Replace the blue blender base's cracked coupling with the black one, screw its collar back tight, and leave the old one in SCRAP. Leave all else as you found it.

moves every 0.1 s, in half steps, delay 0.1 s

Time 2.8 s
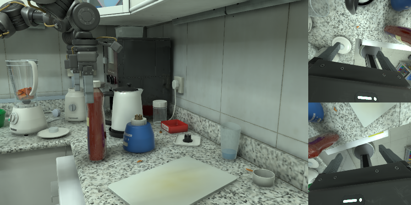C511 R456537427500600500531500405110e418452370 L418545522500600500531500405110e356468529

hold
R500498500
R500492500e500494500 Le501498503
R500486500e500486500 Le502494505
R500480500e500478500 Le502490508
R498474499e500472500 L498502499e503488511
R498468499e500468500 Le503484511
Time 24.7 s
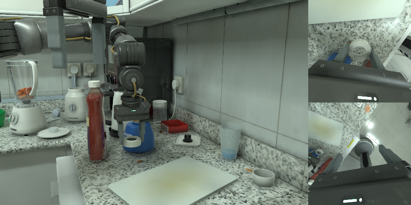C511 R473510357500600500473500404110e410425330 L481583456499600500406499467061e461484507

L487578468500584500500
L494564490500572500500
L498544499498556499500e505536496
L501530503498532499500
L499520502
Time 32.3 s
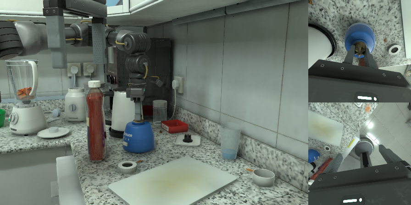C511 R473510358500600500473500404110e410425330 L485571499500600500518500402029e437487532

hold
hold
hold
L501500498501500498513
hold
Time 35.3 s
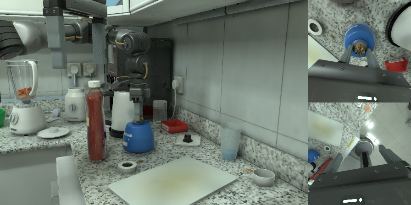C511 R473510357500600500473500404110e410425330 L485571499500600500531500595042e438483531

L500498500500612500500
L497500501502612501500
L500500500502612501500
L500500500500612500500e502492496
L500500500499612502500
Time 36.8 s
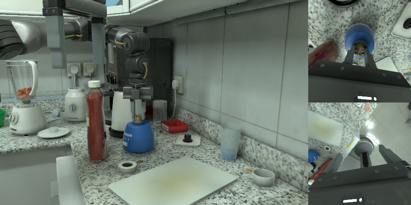C511 R473510357500600500473500404110e410425330 L485571499500600500599500486028e438481530

L501500498500400500500e499502502
L503500499501388498500
L503500499501386498500
L503500499501386498500
L503500499501386498500e500500500
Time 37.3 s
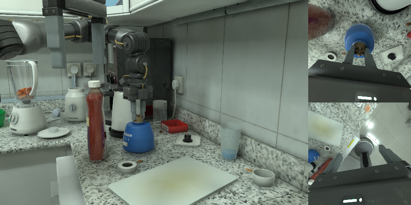C511 R473510357500600500473500404110e410425330 L485571499500600501573500568028e438482531

L503500499501388498500
L503500499501388498500
L503500499501386498500
L502500501501386498500e500502500
L502500501501388498500
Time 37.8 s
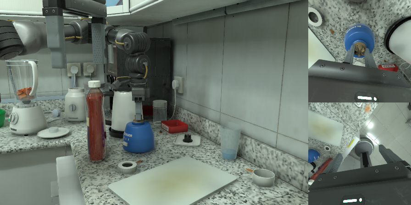C511 R473510357500600500473500404110e410425330 L485571499499600500481500598028e438484531

L502500501501388498500
L502500501503388499500
L502500501503388499500e504502497
L502500501503388499500
L502500501503388499500
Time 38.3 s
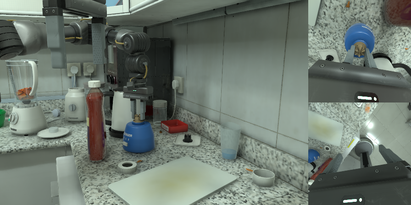C511 R473510357500600500473500404110e410425330 L485571499500600500404500526028e437485531

L502500501501388498500e501500498
L502500501501386498500
L502500501500386500500
L502500501500388500500
L502500501501388498500
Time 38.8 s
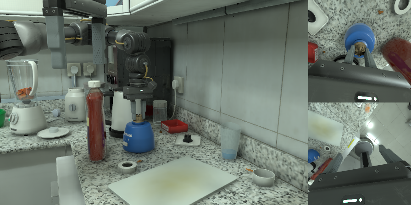C511 R473510357500600500473500404110e410425330 L485571499500600500420500440028e437486532

L502500501501386498500e500498500
L502500501500386500500
L502500501500388500500
L500500500501388498500
L500500500501412498500
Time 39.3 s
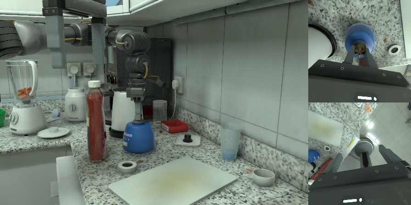C511 R473510357500600500473500404110e410425330 L485571499500600500518500402028e437487532

L500500500500454500500
hold
hold
hold
L500500500500500500513
hold
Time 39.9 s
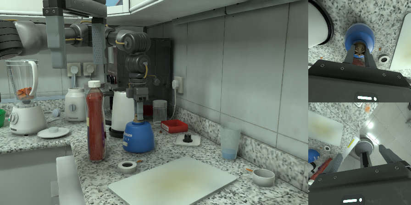C511 R473510357500600500473500404110e410425330 L485571499500600500537500407028e437487532

hold
hold
L500500500502506501500
L500498500502544501500
L500498500500586500500e502490496
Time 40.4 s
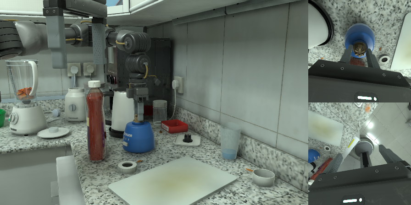C511 R473510357500600500473500404110e410425330 L485571499500600501526501403041e438487531

L500500500500608500500
L498500499500614500500
L498500499500614500500
L500500500500612500500
L500500500500612500500e502490496
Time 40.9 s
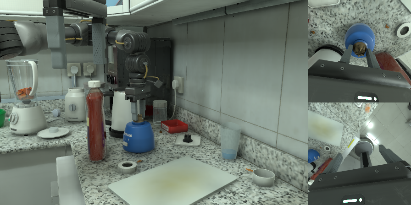C511 R473510357500600500473500404110e410425330 L485571499500600500433501425041e437487532

L500500500502612501500
L501498498502612501500
L498500499500614500500
L500500500499612502500
L499500502500612500500e502494496
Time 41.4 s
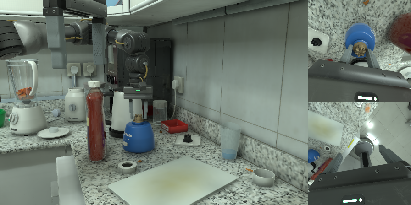C511 R473510357500600500473500404110e410425330 L485571499500600500401500517041e437485531

L500498500500612500500
L498498499500614500500
L498500499502614501500
L500500500500614500500e502492496
L500500500500612500500
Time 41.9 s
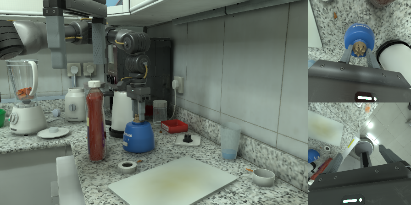C511 R473510357500600500473500404110e410425330 L485571499500600501462499592041e438484531

L500498500500612500500
L500500500500612500500
L500500500499614502500
L500500500499614502500e501490498
L500498500500612500500
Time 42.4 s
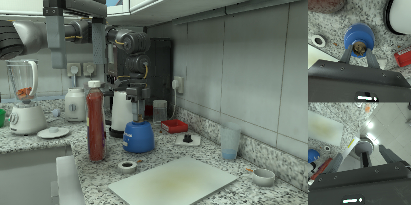C511 R473510357500600500473500404110e410425330 L485571499500600500558500582041e438483531

L500498500500612500500
L498500499502612501500
L498500499500612500500e502492496
L500500500500606500500
L500498500500568500500
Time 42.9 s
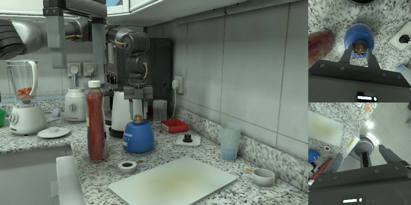C511 R473510357500600500473500404110e410425330 L485571499500600501600500505041e438481530

L500498500500526500500
hold
L500500500500500500460
L500500500500500500460
L500500500500500500460
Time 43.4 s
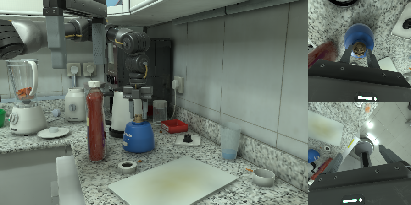C511 R473510357500600500473500404110e410425330 L485571499500600501599500485036e438481530

L501500498500500500470
L501500498500492500500
L501500498500454500500
L501500498500414500500
L501500498500392500500e499502502
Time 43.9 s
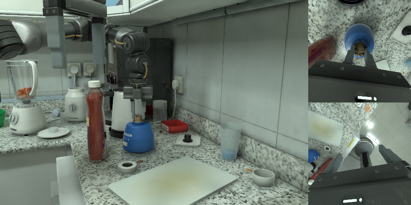C511 R473510358500600500473500404110e410425330 L485571499500600501599500515029e438482531

L503500499501388498500
L503500499501386498500
L503500499501386498500
L503500499501386498500e500502500
L504500500501388498500
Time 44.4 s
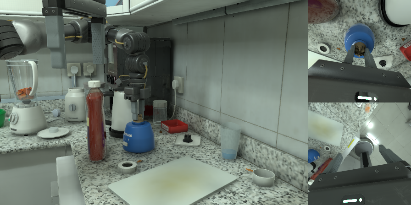C511 R473510357500600500473500404110e410425330 L484571499499600500549500587029e438483531

L504500500501388498500
L504500500501386498500
L504500502501386498500e500500500
L505500503503386499500
L505500503503386499500
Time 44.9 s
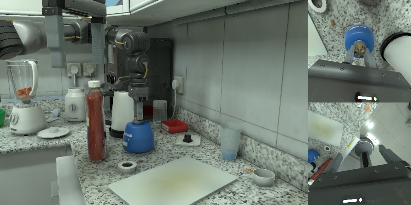C511 R473510357500600500473500404110e410425330 L484571499499600500453500588029e437484531

L504500502503386499500
L504500502503388499500
L502500501503388499500e505502496
L502500501503386499500
L502500501503386499500
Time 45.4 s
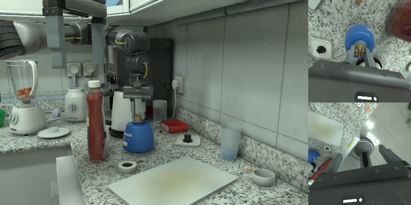C511 R473510357500600500473500404110e410425330 L485571499500600500400500507029e437485532

L502500501502386501500e504500497
L500500500500386500500
L500500500501388498500
L500500500500388500500
L500500500500388500500e500496500
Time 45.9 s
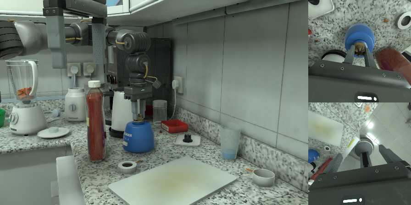C511 R473510357500600500473500404110e410425330 L485571499500600500449500414029e437487532

L498500499500386500500
L498500499500388500500
L498500499500396500500
L499500497500432500500
L499500497500472500500
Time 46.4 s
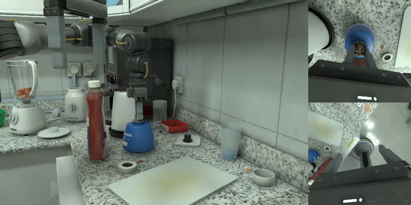C511 R473510358500600500473500404110e410425330 L485571499500600500532500405029e437487532

hold
hold
L499500497500502500513
hold
hold
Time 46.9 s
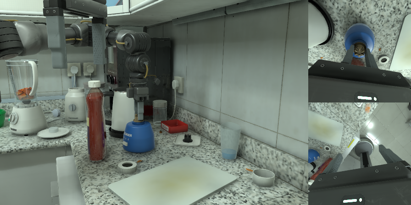C511 R473510357500600500473500404110e410425330 L485571499500600500537500407042e437487532

hold
L498500499500508500500
L498500499500544500500
L500500500502586501500
L500498500502608501500e500490500
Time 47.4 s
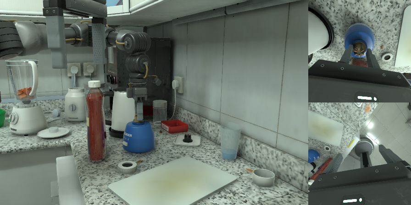C511 R473510357500600500473500404110e410425330 L485571499500600501507501400042e438487532

L500498500500612500500
L498498499499614502500
L498500499499612502500
L500500500500612500500e501494498
L499500502500614500500
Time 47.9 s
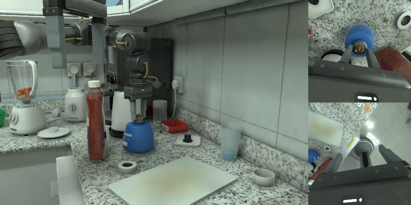C511 R473510357500600500473500404110e410425330 L485571499500600500427500432042e438486531

L500498500500614500500
L498500499500612500500
L500500500500610500500e501492498
L500500500500612500500
L500498500500614500500
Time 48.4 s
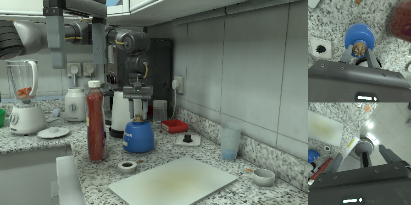C511 R473510357500600500473500404110e410425330 L485571499500600500403500526042e437485531

L500500500500614500500
L500500500500612500500e502492496
L500500500500612500500
L499498497500612500500
L498498499500612500500
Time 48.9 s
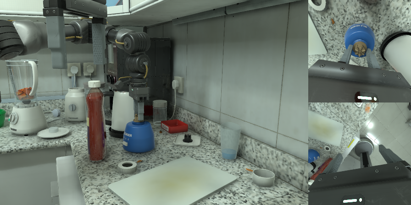C511 R473510357500600500473500404110e410425330 L485571499500600500481500598042e437484531

L500500500500612500500e501492498
L499500502502614501500
L500498500500612500500
L498500499499612502500
L500500500499614502500
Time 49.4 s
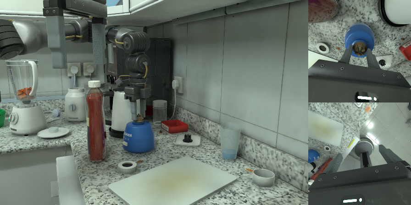C511 R473510357500600500473500404110e410425330 L485571499500600500573500569042e438483531

L500500500500614500500e502490496
L500500500500612500500
L498498499500604500500
L498498499500568500500
L500500500500528500500
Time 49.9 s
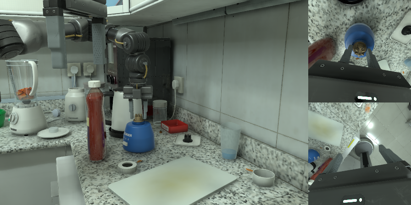C511 R473510357500600500473500404110e410425330 L485571499500600501599500487042e437481531

L500500500
L500500500500500500460
L500500500500498500460
L500500500500498500460
L498498499500500500461
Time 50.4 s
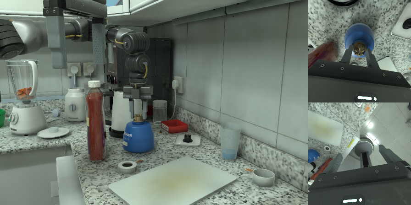C511 R473510357500600500473500404110e410425330 L485571499500600501599500485032e438481531

hold
hold
L499498497500492500500
L499498497500454500500
L499498497500414500500
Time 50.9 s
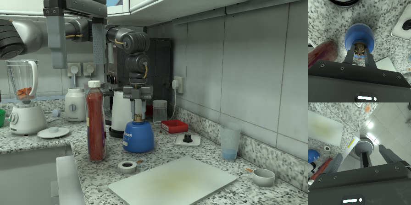C511 R473510358500600500473500404110e410425330 L485571499500600501600500497029e438482531

L499498497500392500500e500500500
L501498498500386500500
L501498498500388500500
L501498498501388498500
L501498498501388498500e500502500
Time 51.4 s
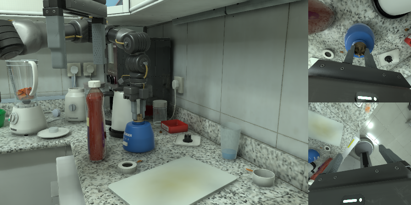C511 R473510357500600500473500404110e410425330 L485571499500600501558500582029e438483531

L501498498501388498500
L500498500501386498500
L500498500501386498500
L500498500501386498500e501498498
L500498500501388498500
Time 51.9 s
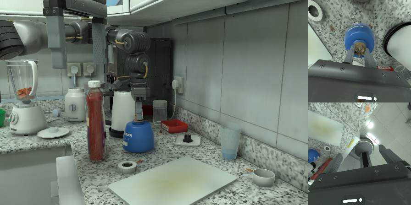C511 R473510357500600500473500404110e410425330 L485571499500600500471500596029e437484531

L501498498503388499500
L500498500503388499500
L500498500503388499500
L500498500502386501500e504502497
L500498500500386500500
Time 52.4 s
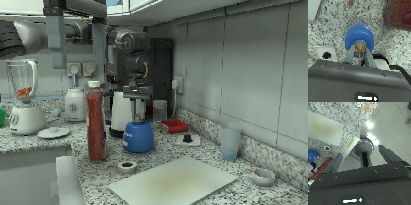C511 R473510357500600500473500404110e410425330 L485571499500600500404500527029e437485532

L500498500500388500500
L500498500502388501500e504498497
L500498500502386501500
L500498500500386500500
L500498500501388498500
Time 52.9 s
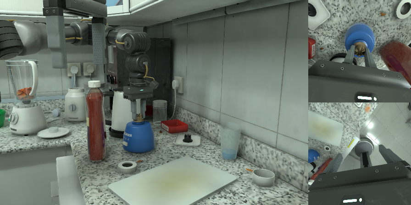C511 R473510357500600500473500404110e410425330 L485571499500600500426500432029e437486532

L500498500501388498500e501498498
L498496499500386500500
L498496499500388500500
L498496499501394498500
L498496499500434500500
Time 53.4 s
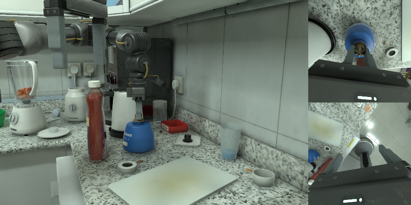C511 R473510357500600500473500404110e410425330 L485570499500600500526500403029e437487532

L498498499500472500500
hold
hold
L500490500
L500478500
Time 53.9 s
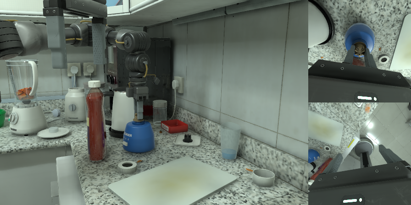C511 R473510357500600500473500404110e410425330 L485570499500600500538500407029e437487532

L505466503e499478497
L515462510501496498500e500470496
L539476530504488493500
L560500548508480489500
L571514558509478487500
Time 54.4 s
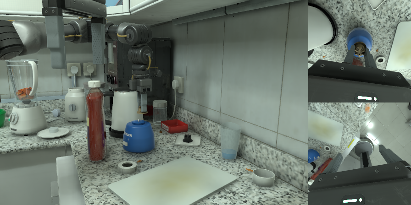C511 R473510357500600500473500404110e410425330 L490563503503600502543500410029e437483531

L573516562509478484500
L570518565509478484500
L563520565509478484500
L555524570506480485500
L548528576506480485500
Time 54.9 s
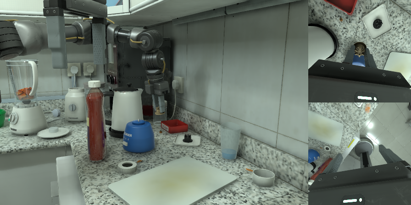C511 R473510357500600500473500404110e410425330 L508568520514598510560500420029e441485528

L541532576505482487500
L535534575505482487500
L530534575504484488500
L527532576504484488500
L527530573504486488500
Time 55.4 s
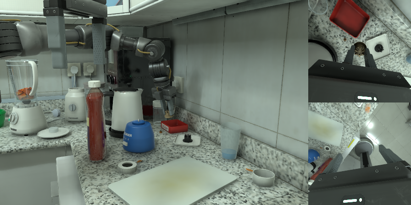C511 R473510358500600500473500404110e410425330 L517577539522596516572496430029e444490527

L524530570504486488500
L519526553502488492500
L515518540501492494500
L509508521500496496500
hold
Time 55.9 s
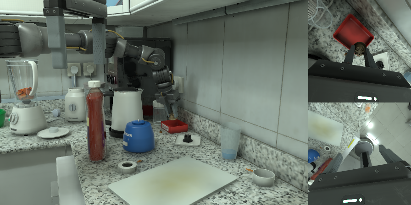C511 R473510358500600500473500404110e410425330 L523583554527594520578491438029e447496524

hold
hold
hold
L502512508
L507526517
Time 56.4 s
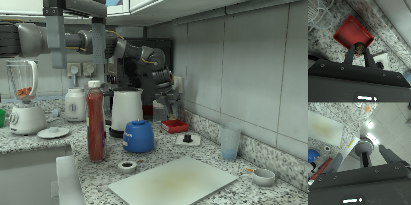C511 R473510357500600500473500404110e410425330 L523583554528594520578491438029e447497524

L509542521502498501500
L512550520
L508548511
L504538505
L500526500
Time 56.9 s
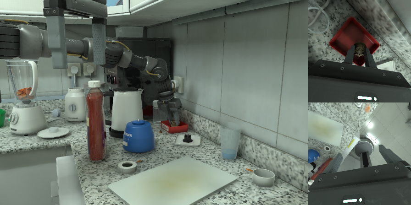C511 R473510357500600500473500404110e410425330 L525594558527594521579492439029e453506517

L498518499
hold
L500502500
L500500500
hold
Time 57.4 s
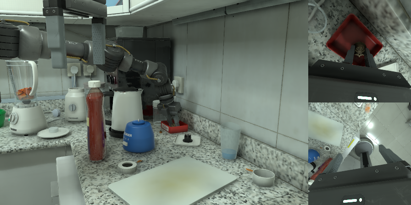C511 R473510357500600500473500404110e410425330 L525597559527594521579491439029e454510515

hold
L500500500500500500512
hold
hold
hold
hold
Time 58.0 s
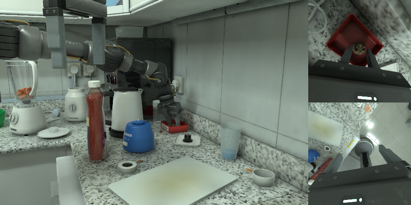C511 R473510357500600500473500404110e410425330 L525598559527594521579491439041e455510514

hold
L498488499
L498472499
L498450492498502499509
L501430482500508500500
L505434462501516503500
